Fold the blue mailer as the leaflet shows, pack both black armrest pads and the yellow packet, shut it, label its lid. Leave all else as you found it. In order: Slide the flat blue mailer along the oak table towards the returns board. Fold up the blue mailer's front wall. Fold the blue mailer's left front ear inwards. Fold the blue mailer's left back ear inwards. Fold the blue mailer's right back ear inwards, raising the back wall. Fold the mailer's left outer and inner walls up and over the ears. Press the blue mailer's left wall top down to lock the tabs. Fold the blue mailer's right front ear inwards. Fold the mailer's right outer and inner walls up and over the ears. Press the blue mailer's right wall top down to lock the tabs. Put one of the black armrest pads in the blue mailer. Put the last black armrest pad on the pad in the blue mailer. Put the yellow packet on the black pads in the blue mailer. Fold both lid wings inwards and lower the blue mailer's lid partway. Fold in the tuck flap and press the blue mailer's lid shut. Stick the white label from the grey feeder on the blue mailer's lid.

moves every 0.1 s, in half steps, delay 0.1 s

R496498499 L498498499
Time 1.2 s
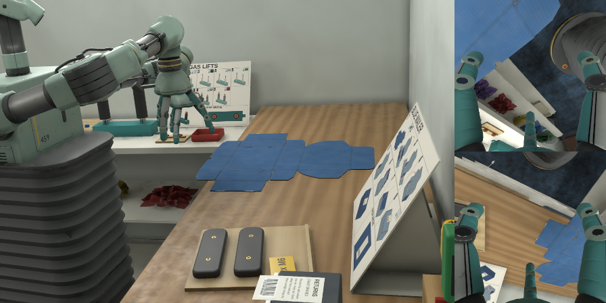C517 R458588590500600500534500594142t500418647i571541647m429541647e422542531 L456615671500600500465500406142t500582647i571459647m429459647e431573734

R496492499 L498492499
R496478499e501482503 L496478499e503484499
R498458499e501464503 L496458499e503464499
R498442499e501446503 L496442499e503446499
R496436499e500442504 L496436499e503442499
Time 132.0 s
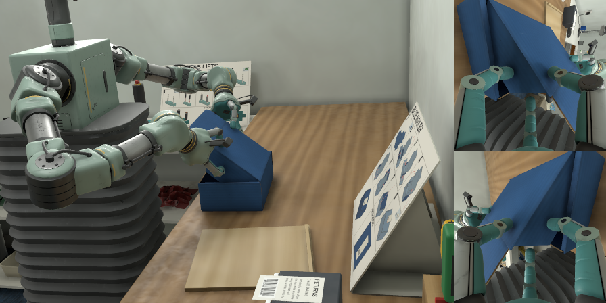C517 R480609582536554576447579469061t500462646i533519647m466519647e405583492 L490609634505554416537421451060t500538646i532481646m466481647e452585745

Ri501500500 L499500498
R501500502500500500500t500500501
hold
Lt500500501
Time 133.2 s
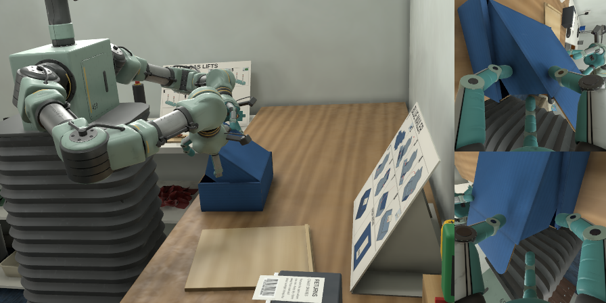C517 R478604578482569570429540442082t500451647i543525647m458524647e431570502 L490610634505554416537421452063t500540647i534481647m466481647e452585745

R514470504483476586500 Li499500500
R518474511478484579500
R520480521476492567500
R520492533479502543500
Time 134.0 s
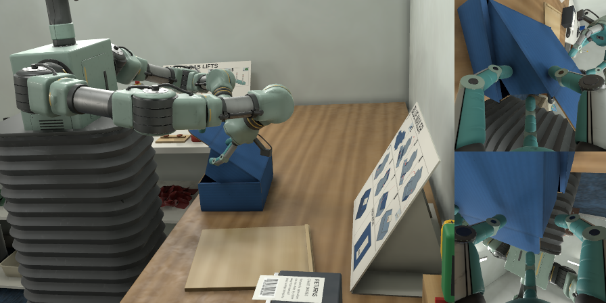C517 R482601584437551558427484434082t500451647i543525647m458524647e453564524 L490610635505554416537421452062t500540647i534481646m466481647e452585745

hold
hold
Li500501500
Rm501501500
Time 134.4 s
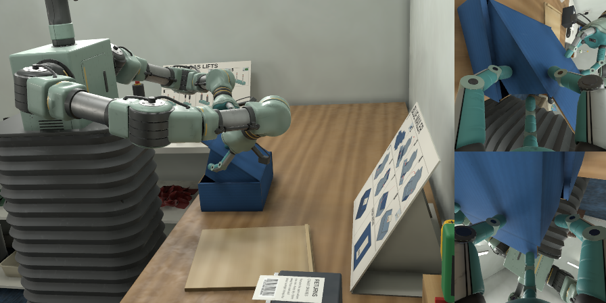C517 R481603584438547563426490434082t500451647i543525647m457524647e452567523 L490610634505554416537421452062t500539647i534480647m466481647e452585745

hold
hold
L506494506514516516500t500508500i508496500m493496500
Rm502501500 L517488513529534535500t500512499i511494499m492495500
L525482519539548548500t500512499i508495499
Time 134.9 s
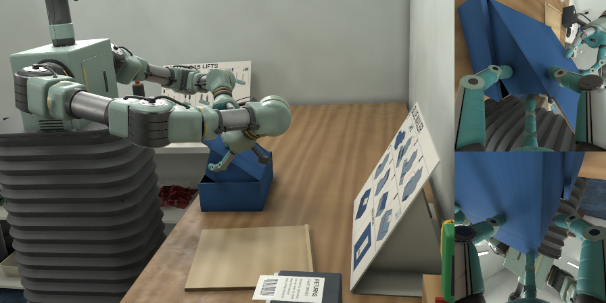C517 R481603584438547563426490434082t500451647i543525647m457524647e452567523 L490610635503555417538422450064t500540647i535480647m465480647e453585744

L527482516540548550500t500504500i503498500
L534492507538538542500
L542506500534524531500
L547520495526512521500t500499500
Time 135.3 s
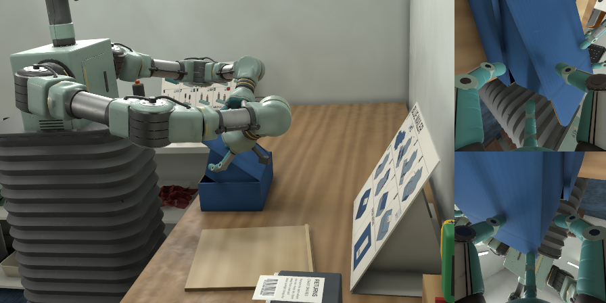C517 R482603584438547563426490434082t500451647i543525647m458525647e452567523 L494609638465567435539447425082t500550646i543475647m458476647e469576731

L544530493517504518500
L540540493501496515500
L534546495487492513500
Rm501500500 L520536497485492507500
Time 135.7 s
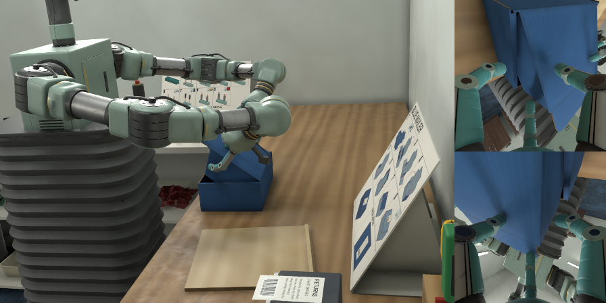C517 R481603584438547563426490434082t500451647i543525647m458524647e452567523 L503614637454568443542460418081t500549646i542475647m458476647e477575718

hold
hold
L497498499
hold
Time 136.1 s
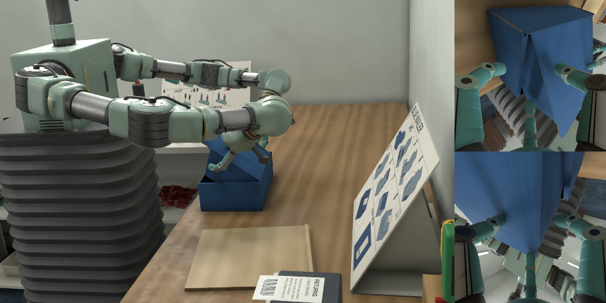C517 R481603584438547563426490434082t500451647i543525647m458524647e452567523 L505618637454564438545457422081t500549646i542475647m458476647e477577717

R497498503502500499500 L497498499502496499500
R498498511510492499500 L492498494504488501500
R498498524518486498500 L484498491510476503500
R498498532518482496500 L481498487513470508500
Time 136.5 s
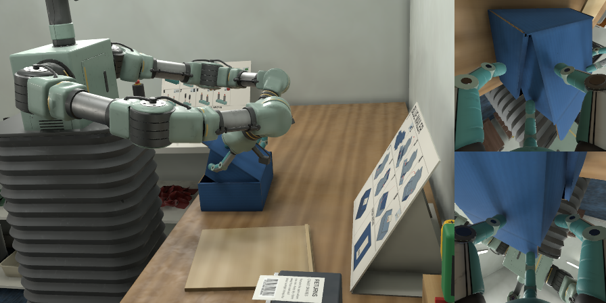C517 R482603584437545563427492432082t500451647i543525647m458524647e452567523 L505618636456565438548458423081t500549646i542475647m458476647e476578718

R497496535511486494500 L480496486517470511500
R495496534502490489500i499497500m499500500 L482494483518472517500m498501500
R493496528498496482500 L483492480517476520500m497502500
R488496521494500470500i499494500 L486494484514484516500m496502500
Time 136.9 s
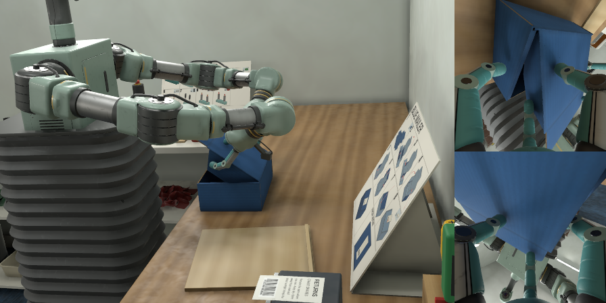C517 R482603590433544560433499426083t500451647i543528646m458524647e455567529 L502618634462568437564470429081t500549646i542475647m461474646e474579721

R486496513489506461500 L492494490507492508500
R484496508485510456500i499493500m501500500 Lm494503501
R485498507483516455500i498492500
R487498506483520457500 Lm493504500
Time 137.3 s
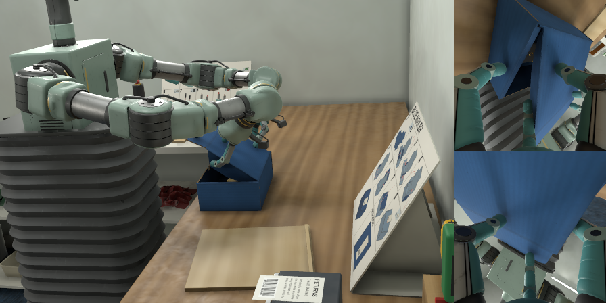C517 R480603592446561558431508428084t500451647i543527647m456524646e452566523 L501618633461568438568476431081t500550646i542475647m461474647e475579720

R488500508483524457500i497492500m503500501 L497496499m492504500
R491500510481526458500m504500501 Lt500498500m491504500
R491502510480528458500m505500501 Lm490505500
R493504511478528461500 Lt500497501
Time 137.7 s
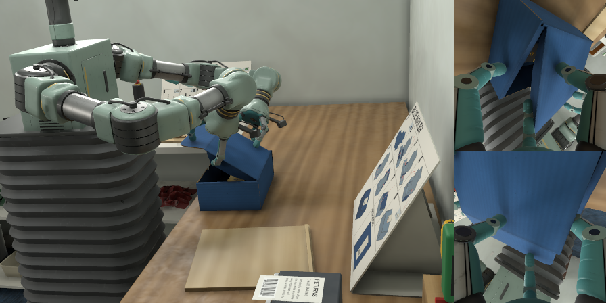C517 R479604593473578556424518437085t500451647i544525647m455525646e444566512 L501618633462568438568475431081t500550646i542475647m461474647e475579721

R495506510478528461500i495494499m506499500 Lm489505499
R496506512476528462500m506499500 Lt500497500
R496506512474528462500 Lt500497500m490504499
R498508511472528467500i494495499m506498501
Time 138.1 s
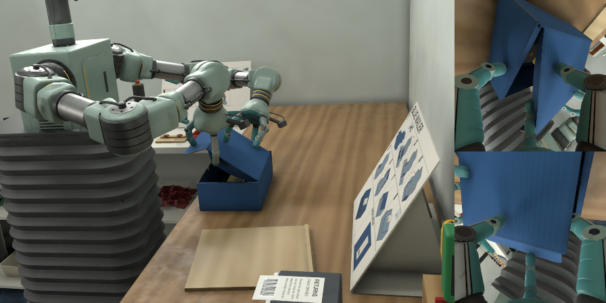C517 R479605594495587548420526446083t500451647i544523647m457526646e441565509 L502618633462568438568475431082t500549647i542475647m458476647e475579721

R501508508469530472500
R503510508467530477500i494496500m505497501 Lt500497499
R506510506464530481500i495497500
R510510503465532489500m503496500
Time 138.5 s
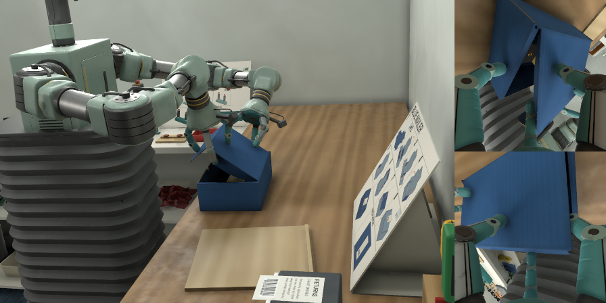C517 R480607595517594528415529456080t500451647i542522647m460526647e445559513 L502618633462568438568476431082t500548646i542475647m456476647e475579720

R513510502465534495500i496498499m501496500
R515512499465536503500 L497496497t500499500
R514512497467534507500i497499499m500496500 Lm495502500
R509508497477526506500i498499500m499496500 Lm496502500
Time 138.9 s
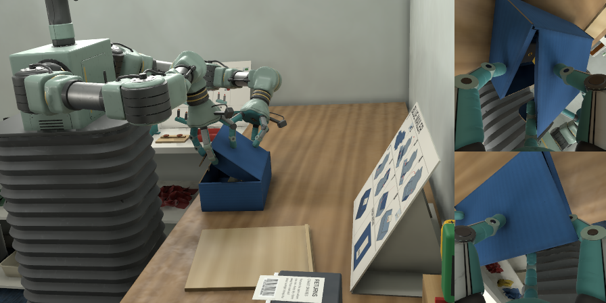C517 R482609594520598506408521468079t500450646i540523646m461525647e453552523 L502618633462568438569476431082t500548646i542475647m455477646e475579720

Ri499499500m498496500 Lt500499500
Rt500502500i499499500m498496500 Lt500500501m497501500
Rt500503500m498495500 Lm498501500
Rm498495500
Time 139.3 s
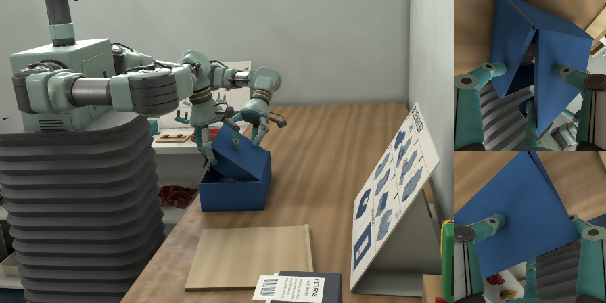C517 R483610594519598500406518472081t500450646i541524646m459525647e455551526 L502618633462568438569476431082t500548647i542475647m455476647e475579720

Ri499498500m498495500 Lm498501500
Rt500504500 Lm499501500
Rm498496500
Ri499498500 Lt500500499
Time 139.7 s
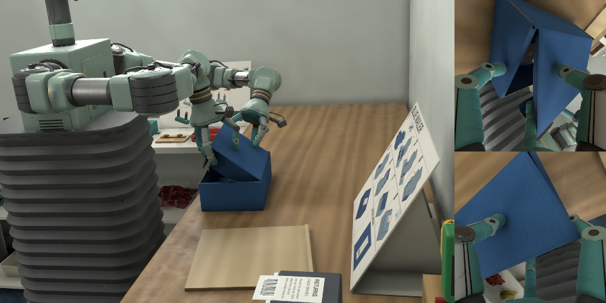C517 R483609594519598500406518472082t500450646i541525647m458524647e455551526 L501618633462568438569476431082t500548647i542475647m456476647e475579720

Rt500505500 Lm499502500
R499506498496506499500m499496500 L493502498501498496500
R502516499489516498500 L486508503497494486500
R504526499486524496500i499497500 L482514504496492476500m499502500
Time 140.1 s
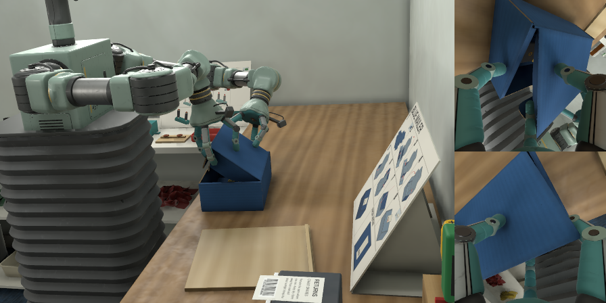C517 R483610594520598498405519475083t500451646i542525647m457525646e456551527 L501618633464569437569474432082t500549646i542475647m457476647e474579722

R502532499489528493500 L482516504494494470500
R499534498499522492500m500495500 L485518501496498470500m499501500
R493532498511510490500t500505501 L489520499496500470500t500497500
R490528497514500491500t500504500i496497500m502494500 L491518499497500473500m498500500
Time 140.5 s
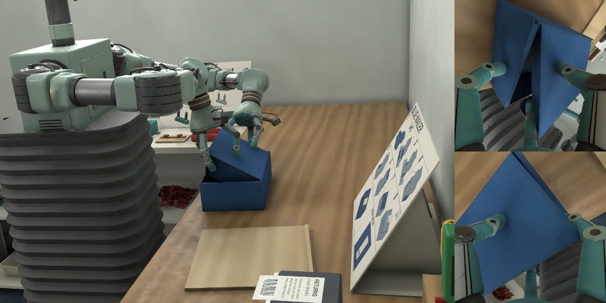C517 R483615594524597493404522485085t500451646i545526647m457527647e457552529 L499621634476572434566462435082t500551646i542475647m458477647e470581727

R492520496511498494500t500506500i491495499m508492499 L493512498t500496500
Rm509493499
Ri492496499
Ri495498500 L497500499500502500500t500496501m497501500
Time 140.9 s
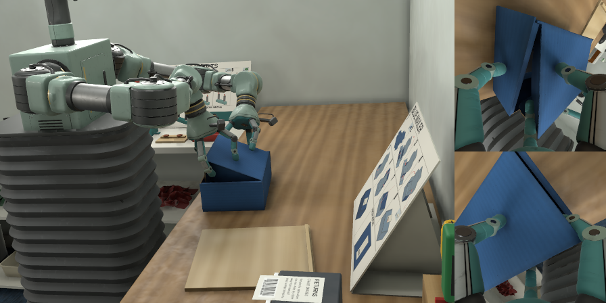C517 R482617594528596499405528485082t500451646i542524646m457527647e454557525 L499623634484573433562455436082t500550646i542475647m459476646e467583730

Rm507493499
Ri496498500m506493499
Rt500504500i497499500m504494500 Lt500495500m497501500
R499502496497500505500t500502500i498499500m502496500 L496498501503502501500
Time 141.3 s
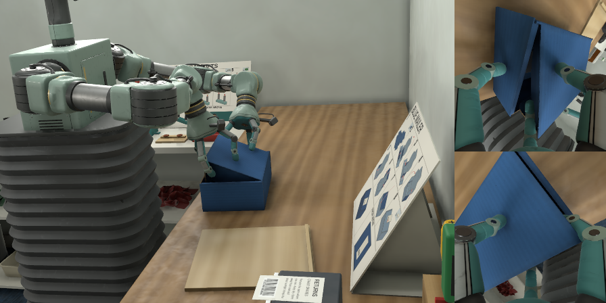C517 R482617594528596499405528485082t500451646i542525646m458527646e454557525 L499623634484572433561454436082t500550647i542475647m458475647e467583730

R495500487493492511500t500501500i499500500m501499500 L497496505510508503500
R490498478489486517500t500499500i501500500m499500500 L501492510516514505500m497501500
R485498469488490521500t500499500i501500500m500501500 L503490514521520506500t500495499
R485500467492492520500m501499500 L506486517520522504500t500497499
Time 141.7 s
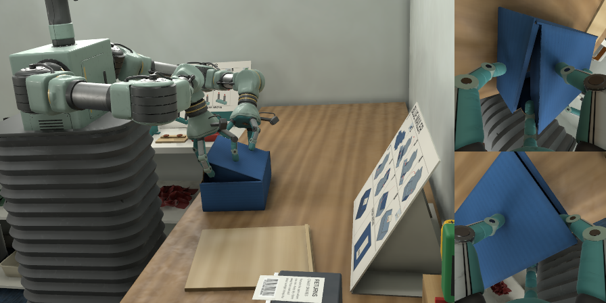C517 R481617591523597497405521478088t500448646i544526647m455528647e454555525 L500622635478576439558460429083t500550647i542475647m457475647e470579728

R486504471502484518500t500501500m500498500 L506484519523524500500t500496499i495503499m504504499
R492508477511470513500t500504500i497498500m502496500 L506478523523526499500t500494499i492505499m508505499
R495512480517460511500t500508500i492495499m507494499 L506468525520522497500i494504500
R496514482518460511500t500510500i490494499m509494499 L506458530516516497500t500503501i504498501m498498501
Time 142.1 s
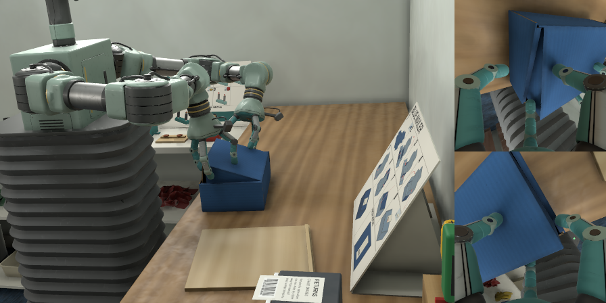C517 R480618588515599503407515465084t500447646i541524646m457525646e450556519 L501619640470583453547470417070t500544646i536479646m463479646e475572723

R492520482512468511500t500503500i503501500m498501500 L505448532
R490526484506478511500 L505444532506500498500i505497500
R490530489497488510500m495503501 L510448528505488496500t500501500
R492526494494494506500m498501500 L513456521507476496500
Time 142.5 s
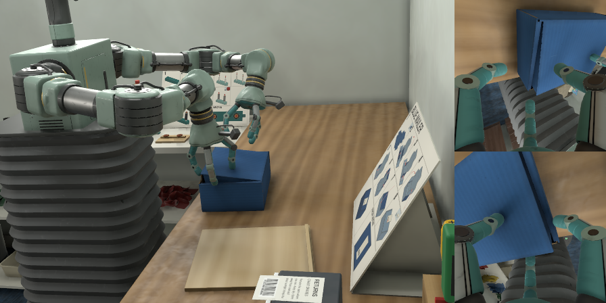C517 R480621586510599510413513453085t500447646i542524646m457525646e447558515 L502612645470586457544473414080t500548647i542476647m459476647e475566725

R494516496493498504500t500503501 L518468511511464494500
R495496497t500504501i501501500 L523474505515456493500
R497462499 L523478500516452492500
R497434499t500504500 L525478498516450492500
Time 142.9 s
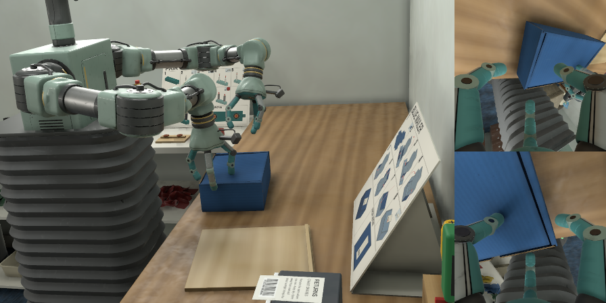C517 R479622585507600507413510451085t500450647i544525646m456526646e448558516 L506607647484590459563477426080t500548647i542476647m458476647e474562728

R500410500t500500499 L523478499516450492500
R498414501 L523480500516450492500
R497440499t500498500 L523480500516450492500
L521482499515456493500
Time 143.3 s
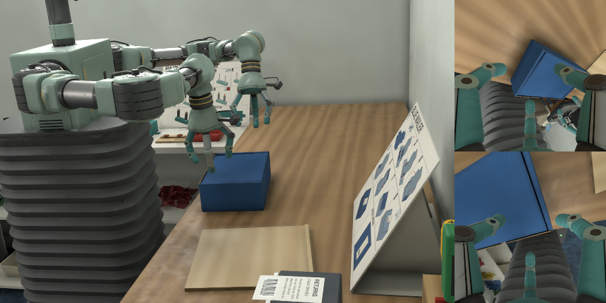C517 R479608585507599507413510451085t500450646i544525646m456526646e448549516 L511604647500594465581480445080t500548647i542476647m458476647e475559727

R497492499 L514486497511470494500
hold
L500496500
hold
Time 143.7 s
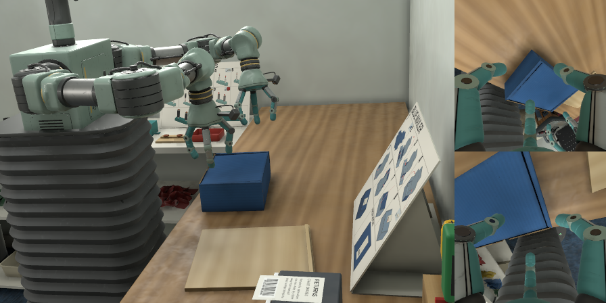C517 R479608585507600507413509451086t500449647i544525646m456526646e448549516 L514602647506595470587480456080t500548647i542476647m458476647e476557726

hold
B499498500
B493491502
B483480505
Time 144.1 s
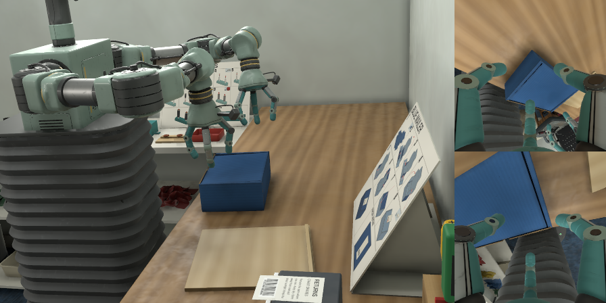C517 R479608585506600507413509451086t500449647i544525646m456526646e447549515 L513603647506595470587480456080t500548647i542476647m458476647e475557725

B472468507
B466459508
B464456509
B466459509
